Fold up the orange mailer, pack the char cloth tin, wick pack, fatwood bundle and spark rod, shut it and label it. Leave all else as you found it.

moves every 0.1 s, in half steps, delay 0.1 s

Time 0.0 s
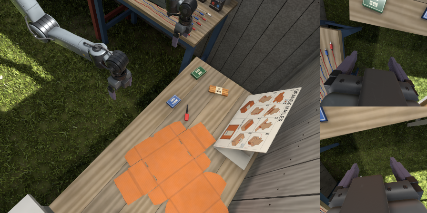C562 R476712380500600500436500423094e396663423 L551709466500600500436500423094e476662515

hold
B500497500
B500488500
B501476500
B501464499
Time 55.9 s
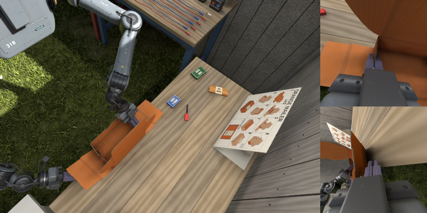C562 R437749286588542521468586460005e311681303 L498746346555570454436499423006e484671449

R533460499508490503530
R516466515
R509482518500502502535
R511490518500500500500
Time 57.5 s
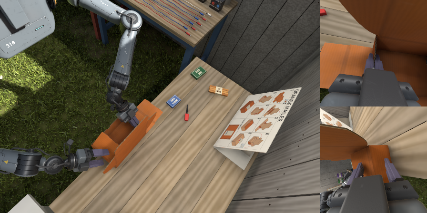C562 R463735306580556522459578452063e333678301 L498746346555570454436499423007e484671449

R506518513465500531495e551466496
R502522510465498533500
R499524506465498531491
R497528504465500531500
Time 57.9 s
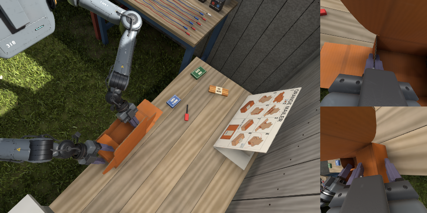C562 R465738308567574507447555436063e344672300 L498746346555570454436499423007e484671449

R496530501463502533485
R496532501465500531500
R498540502467500531492e578488530
R494540499470500526500e570492531
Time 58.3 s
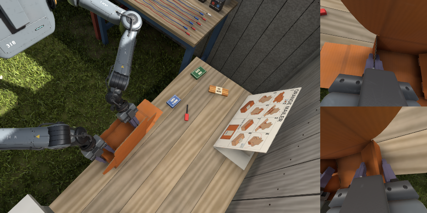C562 R465744308547587483437519425042e359668303 L499746346555570455437499423007e484671449

R494538501477500519491
R490530499488500512500
R493518505497500506494
R494512501
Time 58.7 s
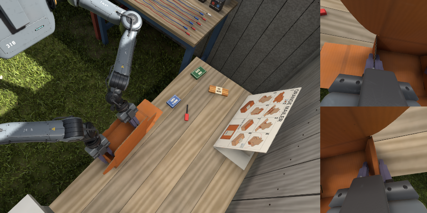C562 R464748307536588470436500423032e369667308 L499746346555570455436499423007e484671449

R492510499500502502490
R490510499
R488508496497502506490
R489508494497502506490
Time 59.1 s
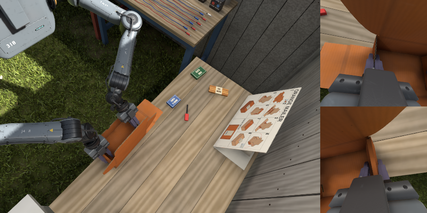C562 R464748306538588471436503423026e367667307 L499746346555570454436499423007e484671449

R489508494497502506490
R489508494497502506490
R490508497497500506490
R492508497497500506491
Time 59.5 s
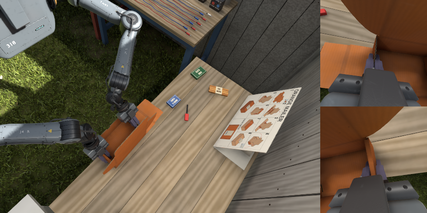C562 R463748306538588471436503423017e367667307 L499746346555570454436499423007e484671449

R492510499497502506492
R492510499497502504492
R492510499499502504492
hold
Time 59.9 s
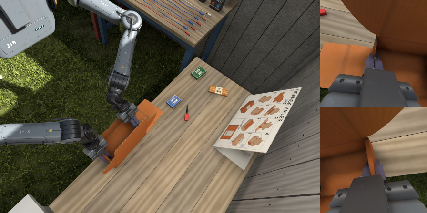C562 R463748305537588471436501423015e367667307 L499746346555570454436499423007e484671449

hold
R496502501500500500500
hold
R498502502500502500493
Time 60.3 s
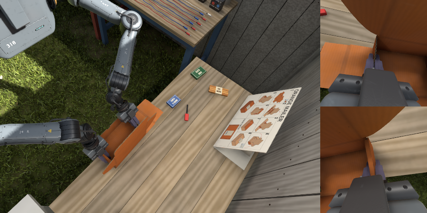C562 R462748305538588471437501422013e366667307 L499746346555570454436499423007e484671449

R499502504502502500493
R498502502500500500494
hold
hold
hold
R498502502500500500500
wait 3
R498502502500500500510
R498502502500500500506
hold
hold
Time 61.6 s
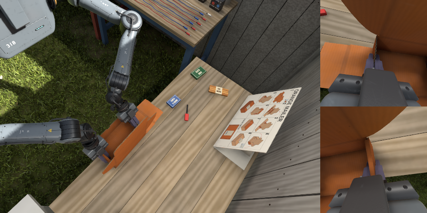C562 R462748305537588470437500422013e367667307 L499746346555570454436499423007e484671449

hold
hold
R496500499500500500481
hold
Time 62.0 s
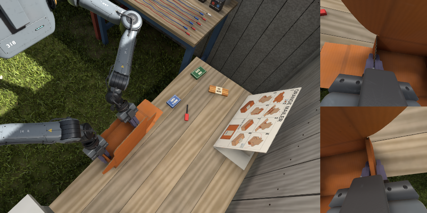C562 R462748305537588470437500422019e367667307 L499746346555570454436499423007e484671449

hold
hold
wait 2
R498500502502504502500
R496500501
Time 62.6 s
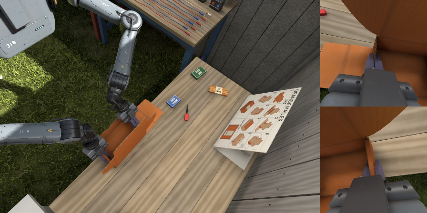C562 R462748305537588470437500422013e367667307 L499746346555570454436499423007e484671449

R496500499502504502500
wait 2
R498502500502504502505
R498508500
R498512500
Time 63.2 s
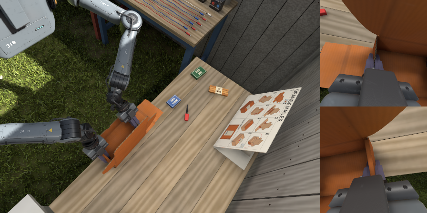C562 R462748305537588470437500422013e367667307 L499746346555570454436499423006e484671449

R496518499
R496524499
R496530499
R496534501
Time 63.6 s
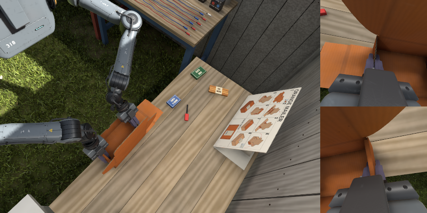C562 R462748305536588470436500423014e367667307 L499746346555570454436499423006e484671449

R496536501
R496536501
R496536501
R494536501
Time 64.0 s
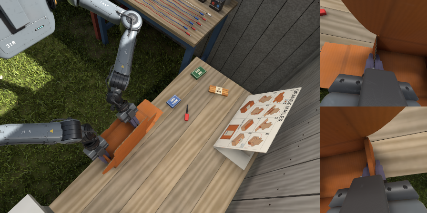C562 R462749305536588470437500423014e367668308 L499746346555570454436499423007e484671449

R494538501
R494538501
R493538503
hold
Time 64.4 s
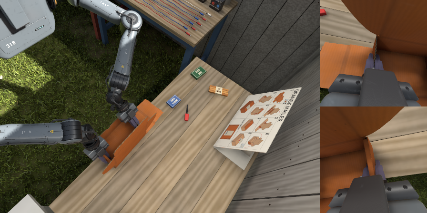C562 R462750305536588470436500423014e368668308 L499746346555570454436499423007e484671449

R493540503
hold
hold
hold
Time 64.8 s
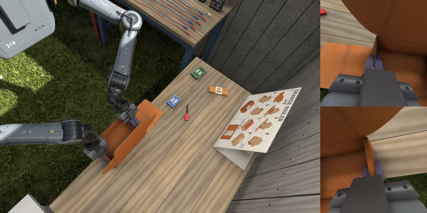C562 R462750305536588470436500423014e368668308 L499746346555570454436499423007e484671449

hold
hold
R494528501
R494518501500502500490 L495512503500500498523
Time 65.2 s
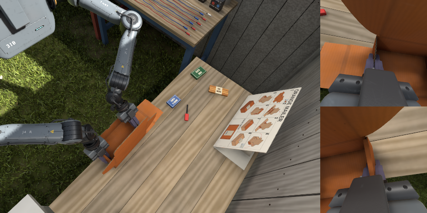C562 R462750305536589470436500423014e368668308 L499746346555570454436499423007e484671449

R494516501
hold
hold
hold
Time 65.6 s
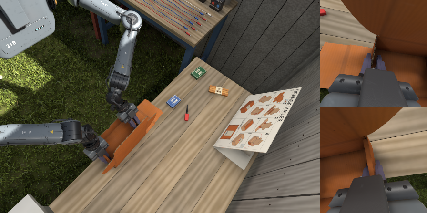C562 R462750305536589471436500423013e367669308 L499746346555570454436499423025e484671449

hold
L495504505
L499466510498498498500
L502424516498496500493e513476518
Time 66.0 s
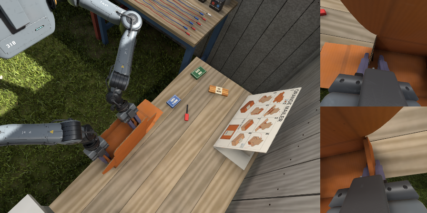C562 R462750305536589471436501423013e367669308 L498745346554571455436500423030e484671449

R495516503 L497418534502498514500e516470529
L483442556509502532481e516474541
L472466579515504547500e517474551
L464486590518504555479
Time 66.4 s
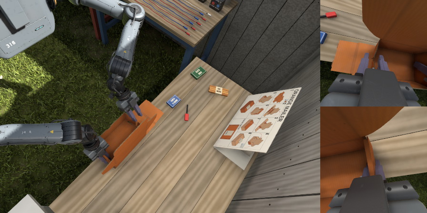C562 R462750305536589470436500424013e368669308 L496730355542580457437492423024e487666456

L469520574514502544500
L479554547510502530500
L487584522506502515500
L495592503503500507500
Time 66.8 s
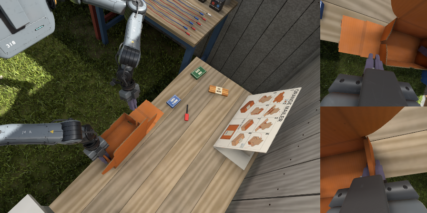C562 R462750305536589470436500424013e368668308 L491734368518592464439481423007e489666466

L501562478502502510500
L505522452504504517500
L503500440505504519500
L493498440507504519500
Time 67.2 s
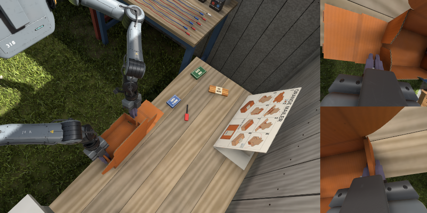C562 R462750305536589470435500424013e368668308 L491747361507594466439477424007e487672460

L473498451506504515500
L455498463504504511500e485492449
L448500484503502507500
L452496499
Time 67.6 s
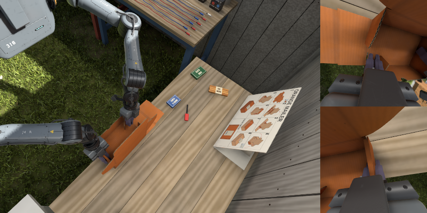C562 R462750305536589470435500424013e368669308 L485747351496595470440474425007e483671445

L478472499502500500500
L505442493
L512416498496498501500
L506414515489494504504e523464538
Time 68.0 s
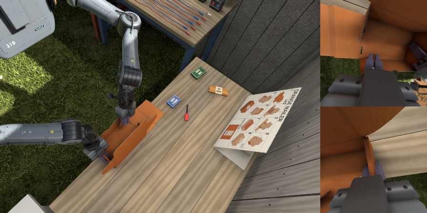C562 R462750305536589470436500423013e368669308 L481737350495595470440473424007e483668443

L506446541473484508500e533496606
L511484564454474511508
L512502581445468516500
L512504581441466515503
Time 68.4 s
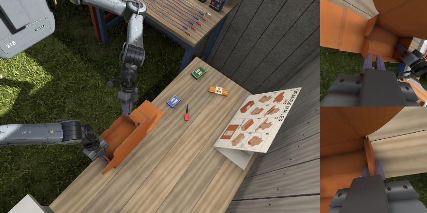C562 R462750305536589470436500424013e368669308 L484727360496584446454450426015e488668465

L509510572439466515500
L507518564439468515503
L501532545439468513500
L496548526441468513500e449552555
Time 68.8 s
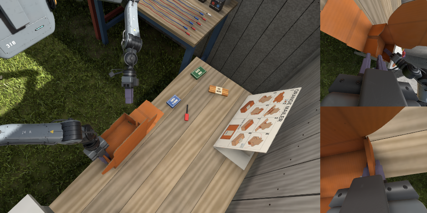C562 R462750305536589470435500424013e368669308 L486730374506552415478417448021e480678505

L490564513441466513500
L487574504439464513503
L483584504448468512500
L487584504460476508500
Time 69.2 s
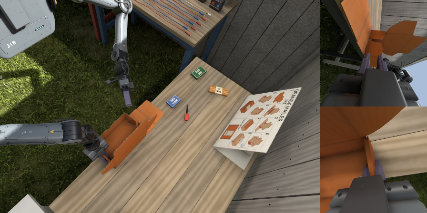C562 R462750305536589470435500424013e368669308 L483744376525513404497401485024e468695510

L493564503475484504500
L495530503
hold
L499504504
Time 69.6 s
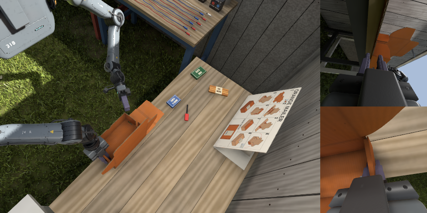C562 R462750305536589470435500424013e368669308 L482754376533499406500400501024e456710503

hold
L511502492
L536500475500504500497
L545500466e521496465
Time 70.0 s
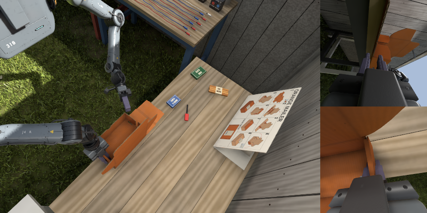C562 R462750305536589470435500424013e368669308 L484754374533499406500400501024e456711502

L541500468e517498464
L525500480
L509502493502500500479
hold
